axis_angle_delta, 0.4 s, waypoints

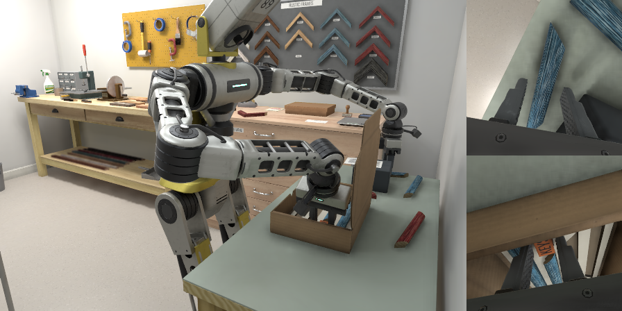R 418 -100 34, -10 41 -91, -99 -7 7, 30. L 468 426 27, -1 0 -100, 35 -94 -1, 44. Base. Camera 647 -805 417, -55 79 -29, 82 57 -1

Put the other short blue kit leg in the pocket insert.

right position: -1.1 -2.0 5.0; rotation: -0.85 -0.38 -0.37 0.1; gripper: 4.0
left position: 0.0 0.0 -0.8; rotation: 0.28 -0.95 -0.16 0.1; gripper: 0.1
base: 0.0 0.0 0.0
